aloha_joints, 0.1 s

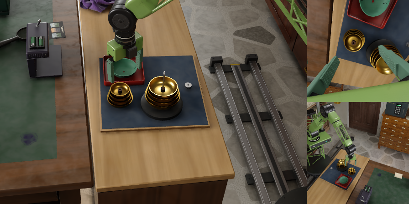R joints -7 38 98 0 45 -142, 866 93 161, -1 0 -100, -51 -86 1, 104. Torso joints 581. Camera 399 1276 1332, 20 -67 -72, -94 -34 5
[-0.114, 0.658, 1.707, -0.001, 0.786, -2.486, 1.00, 0.581]

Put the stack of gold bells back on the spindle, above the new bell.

[-0.117, 0.713, 1.700, 0.002, 0.730, -2.485, 1.00, 0.581]
